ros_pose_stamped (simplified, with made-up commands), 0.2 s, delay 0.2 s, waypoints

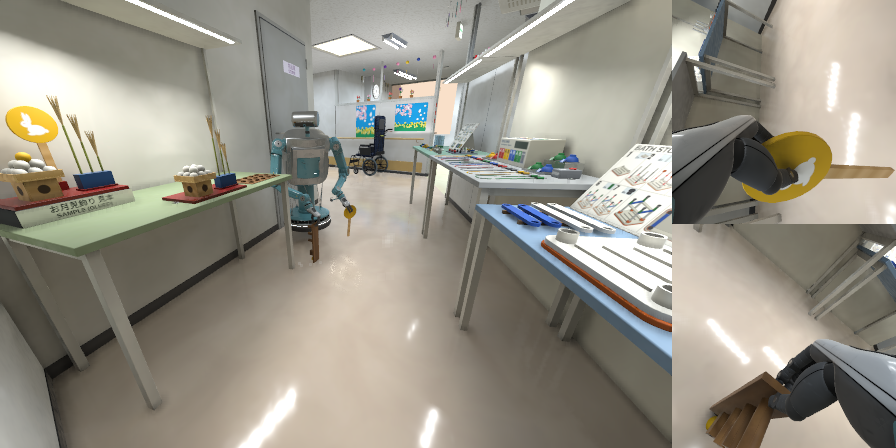R 539 -44 334, -5 -8 -100, 76 64 -9, 6, tips 15 33 124, 22 53 125, 4 55 125. L 372 312 347, -9 46 -88, -99 -16 2, 3, tips 14 -35 124, 19 -53 126, 3 -54 125. Base. Camera 2288 -444 1036, -88 29 -37, 32 95 -1
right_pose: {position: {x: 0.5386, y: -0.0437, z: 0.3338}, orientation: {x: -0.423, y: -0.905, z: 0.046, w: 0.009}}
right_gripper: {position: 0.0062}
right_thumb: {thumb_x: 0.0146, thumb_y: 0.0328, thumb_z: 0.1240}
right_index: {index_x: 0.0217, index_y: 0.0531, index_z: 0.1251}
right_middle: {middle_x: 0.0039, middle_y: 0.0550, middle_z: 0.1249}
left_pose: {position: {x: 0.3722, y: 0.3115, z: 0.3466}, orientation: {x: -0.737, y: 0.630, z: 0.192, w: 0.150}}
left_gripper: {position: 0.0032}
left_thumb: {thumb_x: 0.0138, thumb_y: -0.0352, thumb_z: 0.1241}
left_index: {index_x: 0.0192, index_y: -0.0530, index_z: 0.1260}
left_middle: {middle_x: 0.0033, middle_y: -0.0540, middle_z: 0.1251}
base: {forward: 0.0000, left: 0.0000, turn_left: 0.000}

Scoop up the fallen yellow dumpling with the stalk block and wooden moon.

right_pose: {position: {x: 0.5383, y: -0.0427, z: 0.3359}, orientation: {x: -0.420, y: -0.906, z: 0.047, w: 0.009}}
right_gripper: {position: 0.0000}
right_thumb: {thumb_x: 0.0209, thumb_y: 0.0634, thumb_z: 0.1111}
right_index: {index_x: 0.0186, index_y: 0.0306, index_z: 0.1129}
right_middle: {middle_x: 0.0046, middle_y: 0.0477, middle_z: 0.1213}
left_pose: {position: {x: 0.3717, y: 0.3116, z: 0.3467}, orientation: {x: -0.737, y: 0.630, z: 0.193, w: 0.150}}
left_gripper: {position: 0.0000}
left_thumb: {thumb_x: 0.0168, thumb_y: -0.0577, thumb_z: 0.1150}
left_index: {index_x: 0.0196, index_y: -0.0355, index_z: 0.1182}
left_middle: {middle_x: 0.0043, middle_y: -0.0452, middle_z: 0.1204}
